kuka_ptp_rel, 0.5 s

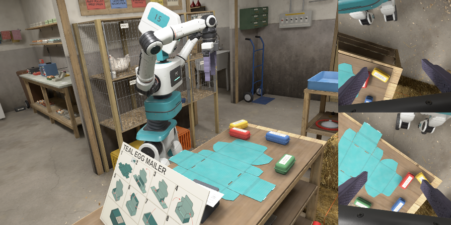R joints 153 32 -122 90 -41 99 -134, 398 -189 402, 0 0 -100, 0 100 0, 128. L joints 149 34 -109 101 -41 98 -118, 344 145 386, 0 0 -100, 0 100 0, 128. Torso joints 397. Base. Camera 655 -1404 671, -36 87 -34, 93 35 -10

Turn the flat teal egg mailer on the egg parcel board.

L: PTP_REL {A1 -0.03, A2 0.08, A3 -0.03, A4 0.01, A5 -0.04, A6 0.01, A7 -0.06}
SET_base({forward 16.2, left -2.6, turn_left -18.23})
